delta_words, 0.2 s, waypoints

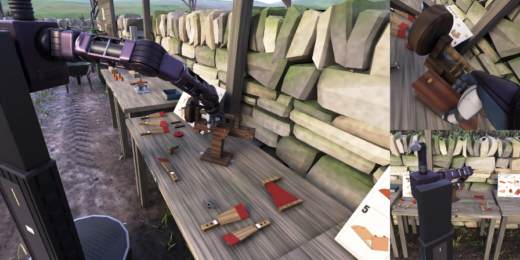R 86 415 866, 1 100 -1, 41 0 91, 45, tips 12 8 104, 20 65 105, 5 65 105, -9 36 47, -18 35 43. Base. Camera 617, 1 44 90, 100 -3 0

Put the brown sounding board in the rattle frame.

R right 0 tipaway 0 open 4t500496500i500503500m500503500r500499501l500500500 B500500500
